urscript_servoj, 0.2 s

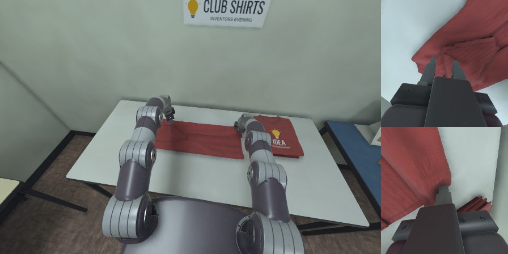R joints 4 89 2 32 0 31 -87, 719 -238 38, 43 -3 -90, 90 -12 43, 0. L joints 6 72 7 45 0 43 -62, 672 256 106, 24 2 -97, -79 -57 -21, 39. Torso joints 731. Base. Camera 21 12 843, 63 9 -77, 15 -99 0
servoj([0.0746, 1.5499, 0.0409, 0.5556, 0.0002, 0.5490, -1.5135]) # right
rq_move(255) # right
servoj([0.1117, 1.2492, 0.1148, 0.7805, 0.0071, 0.7542, -1.0738]) # left
rq_move(149) # left
set_torso([0.731])
set_base([0.000, 0.000, 0.0000])

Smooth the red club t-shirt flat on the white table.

servoj([0.0744, 1.5696, 0.0201, 0.5396, 0.0000, 0.5659, -1.5129]) # right
servoj([0.1117, 1.2379, 0.1146, 0.7869, 0.0071, 0.7594, -1.0737]) # left
set_torso([0.726])
set_base([0.000, 0.000, 0.0001])
